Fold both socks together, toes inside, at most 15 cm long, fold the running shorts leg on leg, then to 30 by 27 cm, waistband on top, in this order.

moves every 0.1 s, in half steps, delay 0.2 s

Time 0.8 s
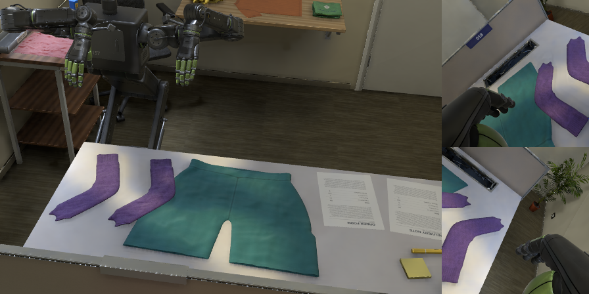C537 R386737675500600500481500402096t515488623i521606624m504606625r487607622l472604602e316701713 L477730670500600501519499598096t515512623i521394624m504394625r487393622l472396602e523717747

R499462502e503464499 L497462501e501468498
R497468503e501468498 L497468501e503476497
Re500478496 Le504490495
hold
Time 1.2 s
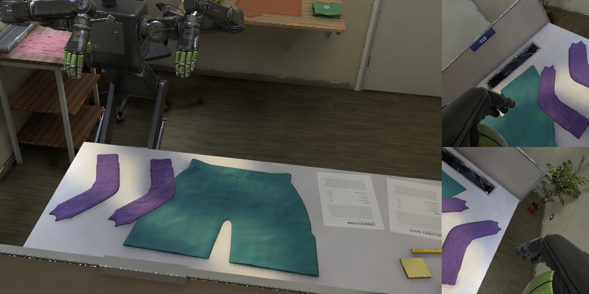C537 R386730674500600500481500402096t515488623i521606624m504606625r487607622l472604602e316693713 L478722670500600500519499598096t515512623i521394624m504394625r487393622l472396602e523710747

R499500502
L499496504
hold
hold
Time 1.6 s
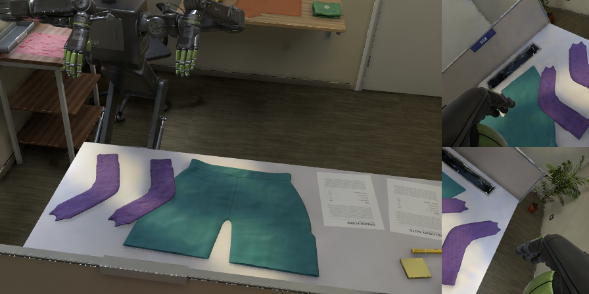C537 R386730674500600500481500402096t515488623i521606624m504606625r487607622l472604602e316693713 L478722670500600501519499598096t515512623i521394624m504394625r487393622l472396602e523710746

B502503500
B505510500
B509519500
B513527500
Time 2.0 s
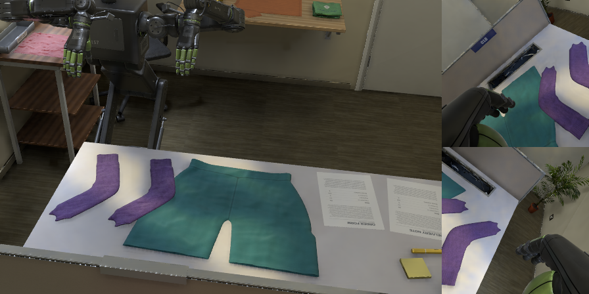C537 R387729674500600499481499402096t515488623i521606624m504606625r487607622l472604602e317692712 L478721670501600500519500598096t515512623i521394624m504394625r487393622l472396602e525710745

B517535500
B520541500
B523547500
B525551500
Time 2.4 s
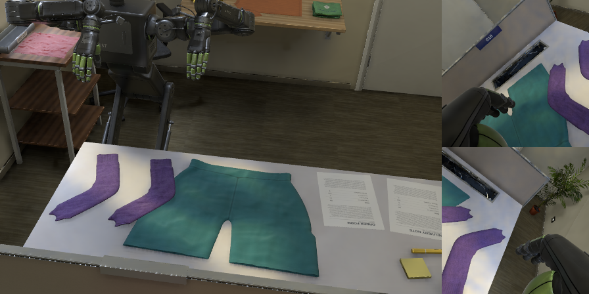C537 R400729664500600500481499402096t515488623i521606624m504606625r487607622l472604602e330692702 L492722659500600500519500598096t515512623i521394624m504394625r487393622l472396602e538710736

B526554500
B527555500
B528556500
B528556499
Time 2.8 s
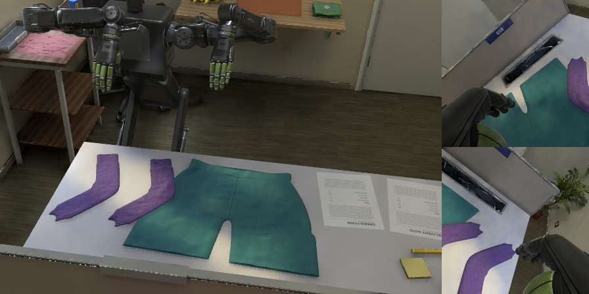C537 R422729648500600500481500402096t515488623i521606624m504606625r487607622l472604602e351692686 L513722644500600501519499598096t515512623i521394624m504394625r487393622l472396602e559710720

B527554499
B525551500
B522546500
B520541500
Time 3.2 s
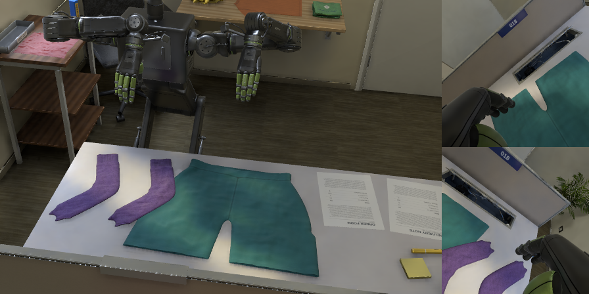C537 R443730631500600500481500402096t515488623i521606624m504606625r487607622l472604602e372692670 L535722627500600501519499598096t515512623i521394624m504394625r487393622l472396602e580709704

B517535500
B513527500
B509519500
B505511500
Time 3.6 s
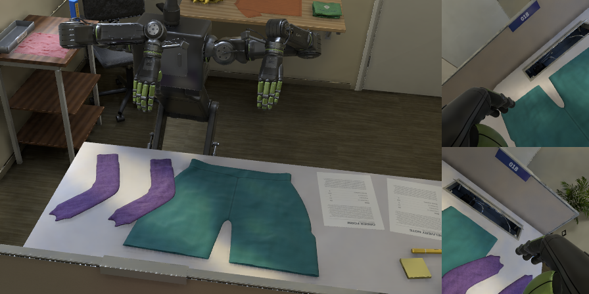C537 R457730621500600500481500402096t515488623i521606624m504606625r487607622l472604602e386692660 L549722617500600501519499598096t515512623i521394624m504394625r487393622l472396602e594709693

hold
R496496505
hold
hold
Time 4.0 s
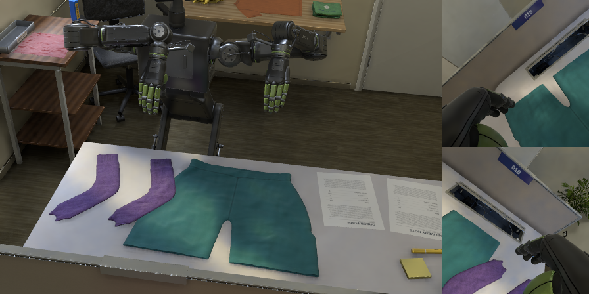C537 R459729620500600500481500402096t515488623i521606624m504606625r487607622l472604602e388692659 L550722615500600500519499598096t515512623i521394624m504394625r487393622l472396602e597709692

hold
hold
hold
hold
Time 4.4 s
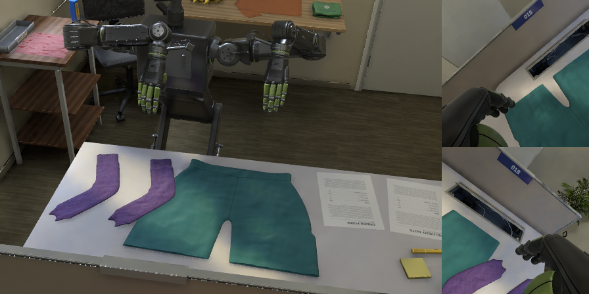C537 R459729620500600500481500402096t515488623i521606624m504606625r487607622l472604602e389692658 L551722615500600501519499598096t515512623i521394624m504394625r487393622l472396602e597709692

R491506494500502500500t500503501i500497501m500496500r500497500l500498501e500492504 L497496503
R487516484500506500500t500512501i500488501m500488500r500488500l500491505e500486506
R484522476500510500500m500488500r500488500l500492504e499496502
R482526471500510500500t500512500i500489500m500488500r500489500l501493504
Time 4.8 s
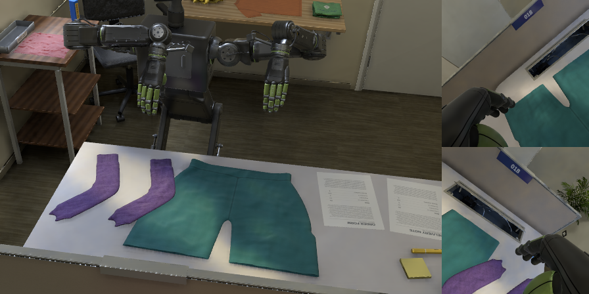C537 R457732617500600500478500402086t515496625i521596626m504598625r488598622l472599605e388691659 L551722615500600500519499598096t515512623i521394624m504394625r487393622l472396602e597709692

R479532468500510500500t500511500i500489500m500488500r500488500l501489503
R477534465498512499500t500508500i500494500m500493500r500493500l500491502
R476538464498514499500t500514500i500494500r500494500
R474544464500514500500t500504500m500496500r500496500l500497500
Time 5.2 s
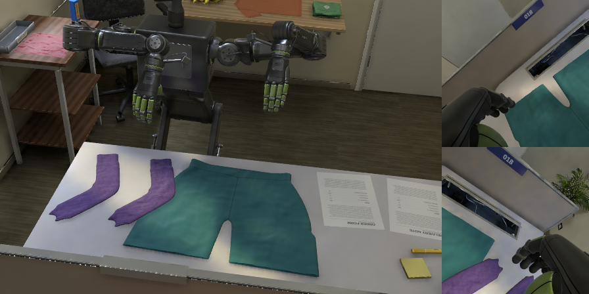C537 R454738610500600500471500404063t515508624i521586626m504586625r488586622l473587609e388694658 L551722615500600501519499598096t515512623i521394624m504394625r487393622l472396602e597709692

R474546462500514500500t500508500i500495500
R475548460498514499500t502524495i500486498m500490498r500498500
R475552460498514499500t500505500i500497500m500498500
R474554462500516500500t499490500i500504500m500501500e506542485
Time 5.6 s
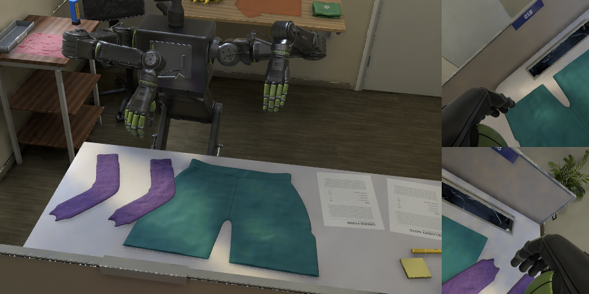C537 R448749601500600500461500408042t516522624i521577625m504580625r488582622l473584609e388700655 L551722615500600501519499598096t515512623i521394624m504394625r487393622l472396602e597709691

R476558464500516500500t499484502e506548485
R477560465498516499500e510542487
R479560468498516499500
R478560469498514499500t500499500
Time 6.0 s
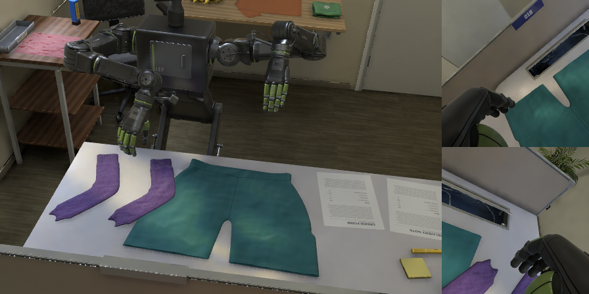C537 R443764591500600500448500414053t515513625i521581625m504581625r488582622l473584609e389710652 L551722615500600501519499598096t515512623i521394624m504394625r487393622l472396602e597709691

R480560470500514500500
R481560473500514500500
R482560475498514499500
R482560475498514499500
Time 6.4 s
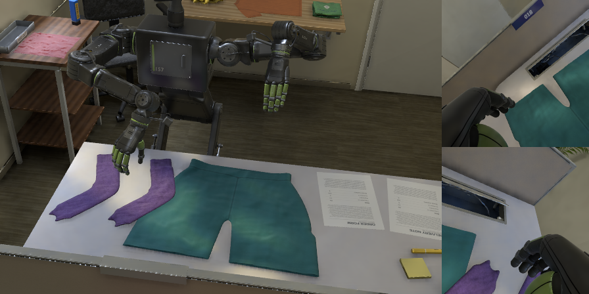C537 R439776585500600501440501420054t515512625i521581625m504581625r488582622l473584609e392718650 L551722615500600501519499598096t515512623i521394624m504394625r487393622l472396602e597710691

R485558479500512500500
R486556481500510500500
R486554486497510501500
R490550487497510501500
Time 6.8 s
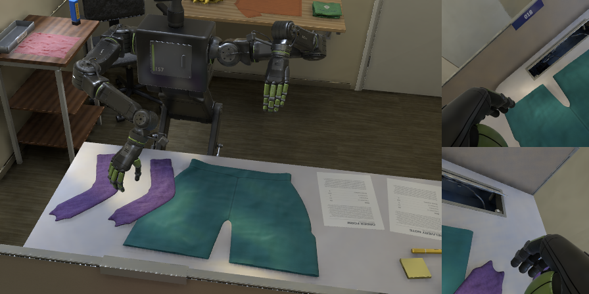C537 R435790580500600501433501426054t515512625i521581625m504581625r488582622l473584609e396726649 L551722615500600501519499598096t515512623i521394624m504394625r487393622l472396602e597709691

R489546489500510500500
R491542490500508500500
R492534493498506499500
R495528496498506499500
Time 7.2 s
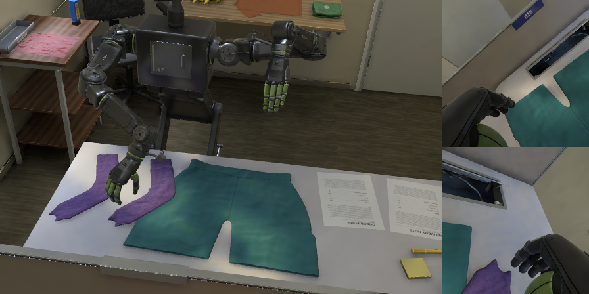C537 R433801577500600500428500431054t515512625i521581625m504581625r488582622l473584609e400732649 L551722615500600501519499598096t515512623i521394624m504394625r487393622l472396602e597709691

R496514499
R497502501
hold
hold
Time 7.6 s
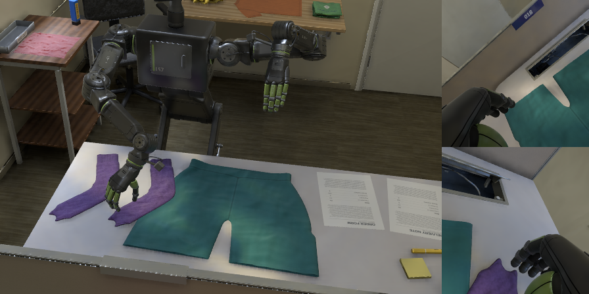C537 R433805576500600500426500433054t515512625i521581625m504581625r488582622l473584609e402735649 L551722615500600501519499598096t515512623i521394624m504394625r487393622l472396602e597709691

hold
hold
R497496503
hold
hold
R499496504
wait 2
L499502502
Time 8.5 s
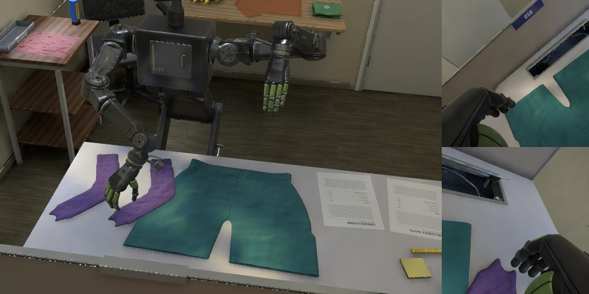C537 R433804576500600500426500433054t515512625i521581625m504581625r488582622l473584609e401735649 L551722615500600501519499598096t515512623i521394624m504394625r487393622l472396602e597709691

L498510499502500501500
L497524497
L499538493504502501500
L496550490506504502500e504536491
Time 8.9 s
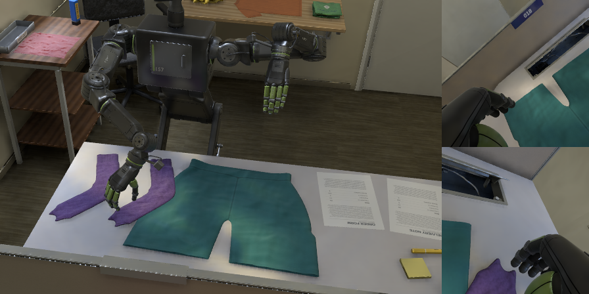C537 R433804576500600500426500433054t515512625i521581625m504581625r488582622l473584609e401734649 L551725614500600502519499598096t515512623i521394624m504394625r487393622l472396602e597712691

L490564487507504503500e503540488
L482576486507506503500e500548485
Re503498499 L473586487507508505500e498558478
L460594488507512503500e496568473
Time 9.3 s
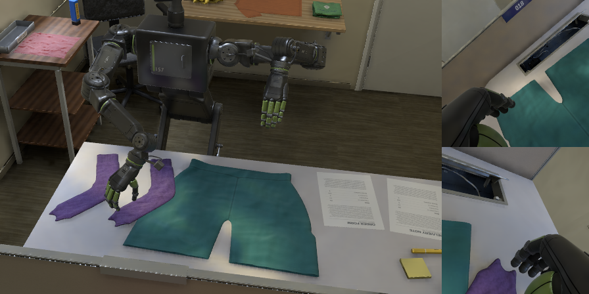C537 R433804576500600500426500433054t515512625i521581625m504581625r488582622l473584609e401734649 L549739612498600507523494597096t515512623i521394624m504394625r487393622l472396602e597720688

L444596490506516502500e486570464
L429600495507520503500e483568463
L413604502507524503500e477568461
L397598508504530501500e470568456
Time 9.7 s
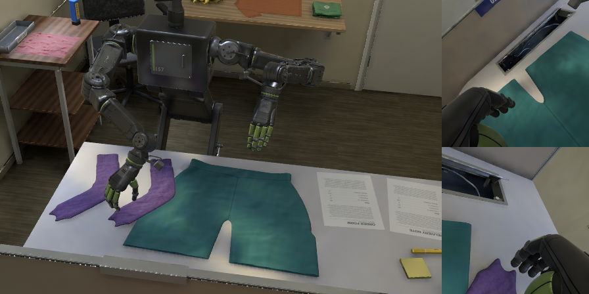C537 R433804576500600500426500433054t515512625i521581625m504581625r488582622l473584609e401734649 L535764610496599514537488592096t515512623i521394624m504394625r487393622l472396602e595735681

L385588518501534503500e463564453
L375580527501536503500e457558450
L368572537499538502500e452554448
L369562546495540502500e449548451
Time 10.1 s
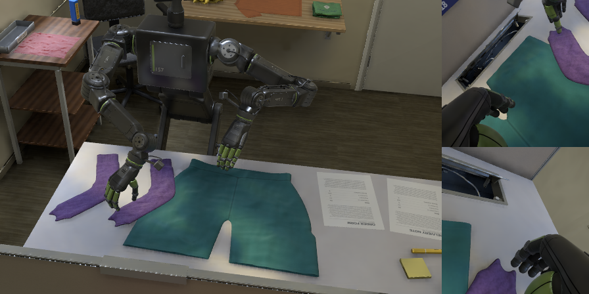C537 R433804576500600500426500433054t515512625i521581625m504581625r488582622l473584609e401734649 L513782613498599517557487581096t515512623i521394624m504394625r487393622l472396602e586750670

L372552556494542504500e446542452
L378542563492542503500e443534453
L384534568490542503500e441528454
L396526570490540503500e444520458
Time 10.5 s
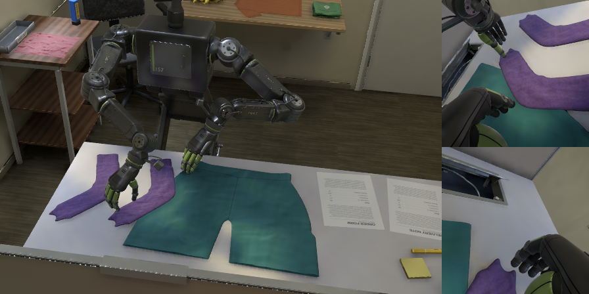C537 R433804576500600500426500433054t515512625i521581625m504581625r488582622l473584609e401734649 L485794625501599513580492560096t515512623i521394624m504394625r487393622l472396602e574759658

L411520570490538503500e446516463
L423514568492534503500e451512467
R499498502 L436510563492530503500e457508472
L450508553492526503500e463504479
